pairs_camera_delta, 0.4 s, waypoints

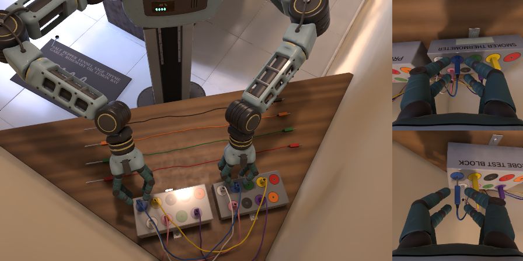R -156 170 755, 18 91 38, 95 -25 17, 24, tips 19 -20 131, 19 20 131, -19 20 131, -19 -20 131. L 120 139 840, 2 79 61, 99 -10 10, 23, tips 19 20 131, 19 -20 131, -19 -20 131, -19 20 131. Base. Camera 906, 5 -42 -91

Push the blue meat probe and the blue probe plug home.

R: position x=+0 y=+0 z=+0 grip=-17 thumb thumb_x=+0 thumb_y=+8 thumb_z=+0 index index_x=+0 index_y=-8 index_z=+0 middle middle_x=+0 middle_y=-8 middle_z=+0 ring ring_x=+0 ring_y=+7 ring_z=+0 | L: position x=+0 y=+0 z=+0 grip=-15 thumb thumb_x=+0 thumb_y=-9 thumb_z=+0 index index_x=+0 index_y=+7 index_z=+0 middle middle_x=+0 middle_y=+7 middle_z=+0 ring ring_x=+0 ring_y=-7 ring_z=+0 | base forward=+0 left=+0 turn_left=+0.0
